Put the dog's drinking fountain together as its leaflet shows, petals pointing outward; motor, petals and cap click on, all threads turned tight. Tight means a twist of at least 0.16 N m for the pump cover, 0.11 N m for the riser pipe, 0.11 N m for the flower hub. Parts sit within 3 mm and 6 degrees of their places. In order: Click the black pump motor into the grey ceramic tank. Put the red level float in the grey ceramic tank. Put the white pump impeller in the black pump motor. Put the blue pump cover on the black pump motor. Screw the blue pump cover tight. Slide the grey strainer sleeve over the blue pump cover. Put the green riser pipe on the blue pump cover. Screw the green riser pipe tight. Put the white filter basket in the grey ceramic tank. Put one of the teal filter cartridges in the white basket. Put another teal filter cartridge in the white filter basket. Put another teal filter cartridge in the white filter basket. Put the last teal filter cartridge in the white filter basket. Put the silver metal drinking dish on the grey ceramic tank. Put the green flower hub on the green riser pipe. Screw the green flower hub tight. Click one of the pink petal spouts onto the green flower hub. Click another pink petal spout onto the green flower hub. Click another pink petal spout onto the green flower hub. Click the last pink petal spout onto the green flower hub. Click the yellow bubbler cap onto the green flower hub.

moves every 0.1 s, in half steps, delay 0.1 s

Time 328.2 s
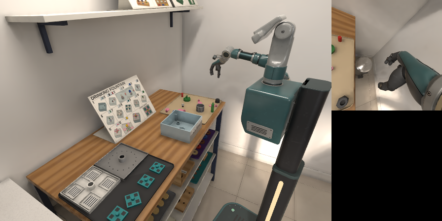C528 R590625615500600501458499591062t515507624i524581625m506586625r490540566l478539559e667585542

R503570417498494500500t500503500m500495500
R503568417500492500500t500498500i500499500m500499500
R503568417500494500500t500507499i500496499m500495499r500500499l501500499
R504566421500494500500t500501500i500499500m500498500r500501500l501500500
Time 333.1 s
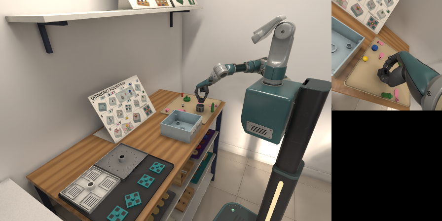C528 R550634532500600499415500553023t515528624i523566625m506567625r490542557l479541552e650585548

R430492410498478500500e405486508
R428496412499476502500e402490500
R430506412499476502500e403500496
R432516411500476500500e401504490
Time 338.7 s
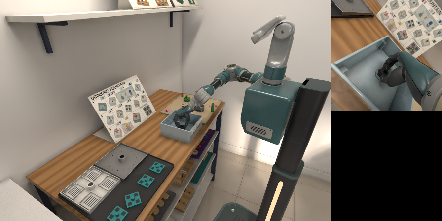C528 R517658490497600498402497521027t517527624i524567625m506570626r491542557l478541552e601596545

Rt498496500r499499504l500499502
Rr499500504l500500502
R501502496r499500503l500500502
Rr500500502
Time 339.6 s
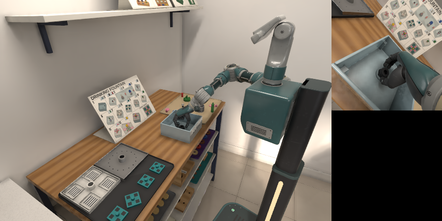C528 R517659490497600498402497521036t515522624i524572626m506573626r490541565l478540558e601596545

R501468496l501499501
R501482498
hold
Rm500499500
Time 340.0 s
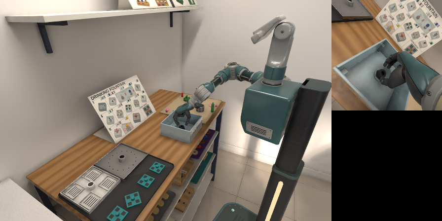C528 R517654490497600498402497521036t515522624i524572626m506573626r490540566l479539560e601593545

hold
Rt500499500i500502500m500499499
Rt500492502i498510502m499491495
Rt500480501i496522501m499476477
Rt500472499i496527499m499475462
Rt500475497i495521497m498484462
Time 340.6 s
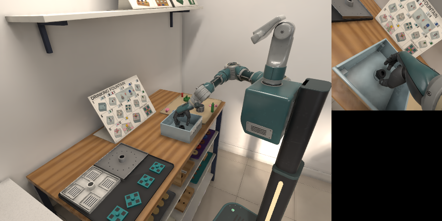C528 R517654490497600498402497521044t515512626i522584627m507559617r490540566l479539560e601593545

Ri495512497
Ri495504498m501498491
Rm501500494
hold
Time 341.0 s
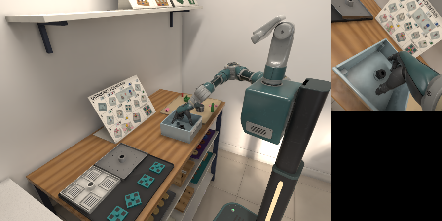C528 R517654490497600498402497521071t515488623i517604624m505543579r490540566l479539560e601593545

R500484500502502500500t500505501i499496501
R500454508t500511502i500491501e507466504
R500434529500504500500t500513501i500489500
R503434557501508498500t500512500
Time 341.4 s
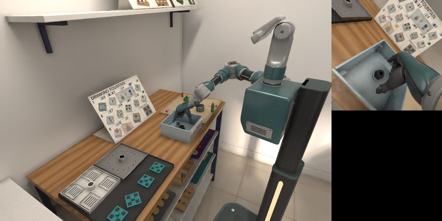C528 R517650491497600499402497522062t515493624i515596627m506544574r490540566l479539560e601590545

R507452583501512498500t500510500
R507470599503514497500t500511500i500495499
R509490609503514495500t500511500i500489500e552488511
R507502611503514495500t500510500i500488500e549492509
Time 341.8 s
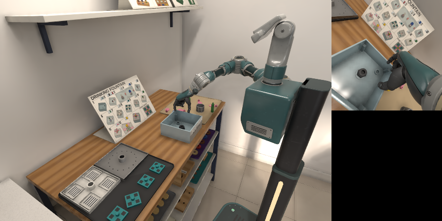C528 R518640505498600500404498528045t515506625i515589625m506544574r490540566l479539560e611584548

R507508611503516497500t500509500i500488500
R507510609505516497500t500509500i500489500
R509510609505514497500t500508500i500495500
R509512609505514497500t500503500i500496500
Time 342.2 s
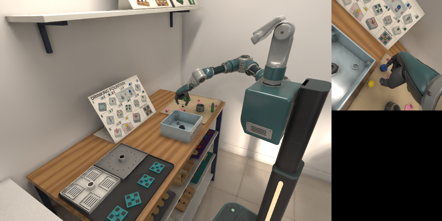C528 R520641532502600502408501540023t515520625i515572625m506544574r490540566l479539560e620584549

R509512611505516497500t500501499i500496499e517504502
R509512609503516497500t500509498i501488498m500500498r500500498l500500498e506500501
R507510609506516499500t500504499i500497499m500500499r501500500l500501500
R507510609506514499500t501509498i501494498m500500498r500500498l500500499
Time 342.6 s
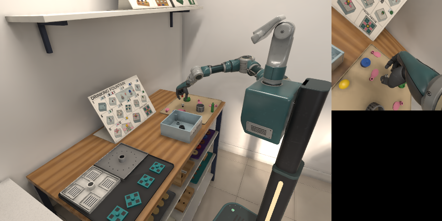C528 R521643553504600504412502548016t515525624i515568625m506543574r490540566l479539559e623584550

R509510609506514499500t500496501i499506501m500500501r500500501l500500501
R509510609506516499500
R507512609506516499500
R507512609505514497500e464512496
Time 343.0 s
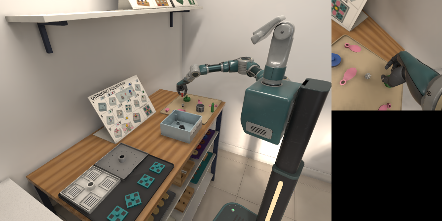C528 R523646580506600507419501559013t515528624i515567625m506543574r490540566l478539559e622587550

R508512607505514497500e457510493
R508514605508514498500e447516492
R507516593508512498500e444524488
R504514571506510499500e445522486
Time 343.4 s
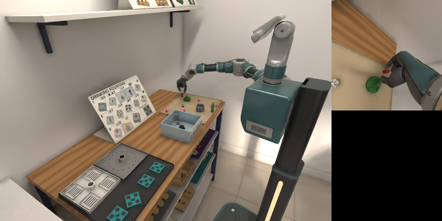C528 R524649601509599508425502566015t515526624i515568625m506543574r490540566l478539559e613589548

R501510541
R501504512502502501500
hold
hold
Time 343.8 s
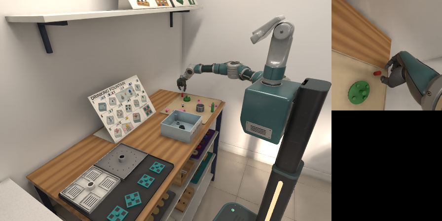C528 R525652615510599510429500570016t515526624i515568625m506543574r490540566l478539559e606592547

R499498496
hold
hold
R501508494
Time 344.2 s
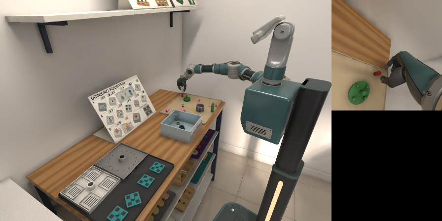C528 R525652615510599511429500570016t515526624i515568625m506543574r490540566l478539559e606592547

R500520492
R499528494
R499528496t500503500i500498500
R501526496t500505500i500496500
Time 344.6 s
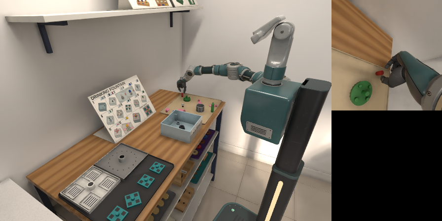C528 R524656614510599511429500570016t515526624i515568625m506543574r490540566l478539559e606594546

R503522495t500505500i500496500
R501510496t500505500i500496500
Rt500504500i500496500
Rt500504500i500496500
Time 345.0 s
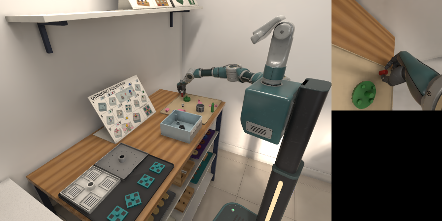C528 R524661614510599511429500570008t515531624i515564625m506543574r490540566l478539559e605597546

Rt500504500i501495500
Rt500502499i500498499
Rt501505498i501495498m500500498r500500498l501500498
Rm500500497r500500497
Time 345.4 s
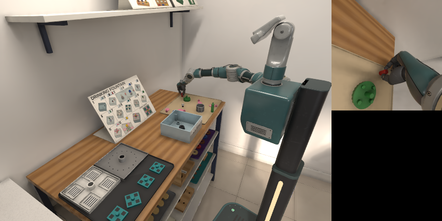C528 R524660614510599511429500570005t515533625i516562626m506543574r490540566l478539559e605597546

Rt501506499i501495499m500500497r500500497l501500497
Rt500506499m500500497r500500497
Rm500500497r500500497l500500498
Rm500500497l500501498
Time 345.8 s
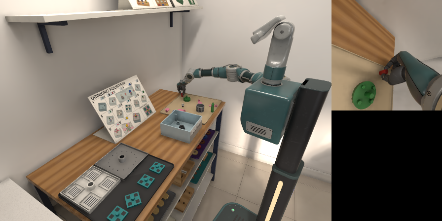C528 R524661614510599511429500570004t515534624i516561625m506544570r490540562l479539556e605597546

hold
Rm500500498r500501499l500501499
R503496495
hold
Rr499501499l500500499
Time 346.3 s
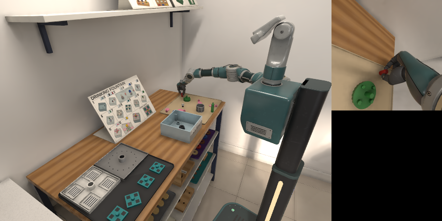C528 R524660614510599511429500570004t515534624i516561625m507544567r490541560l479541554e605597546

hold
hold
R499476488
R498456476500496500500
R496446448498486500500
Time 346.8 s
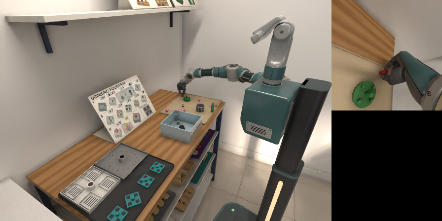C528 R525660614510599511429500570004t515534624i516561625m507544567r490541559l478541553e606596546

R491452418498476500500e546468514
R489458398499470502500
R489466390497468503500
R488472388496466501500
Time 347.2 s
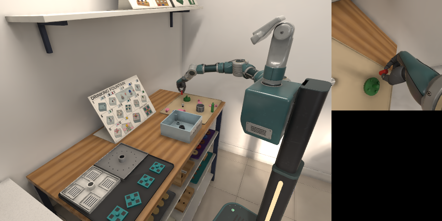C528 R523649599508599512419499559004t515534624i516561625m507544567r490541559l478541553e616589549

R486474386496466501500t502506498
R486474386496466501500
R486474386497466503500e515486501
R486474386499466502500
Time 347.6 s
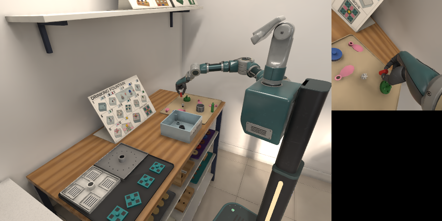C528 R520643576504599512407499538004t516534624i516561625m507544567r490541559l478541553e624587550

R486476386499466502500
R486476386499466502500
R486476388499466502500
R488474386499466502500
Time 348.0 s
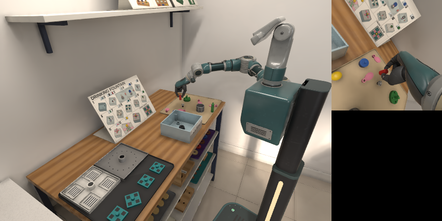C528 R518638553499599512401497514004t516534624i516561625m507544567r490541559l478541553e625585550

R488476386500466502500e481488498
R486480386500466502500e477484497
R486488388500468502500
R488514394500470502500
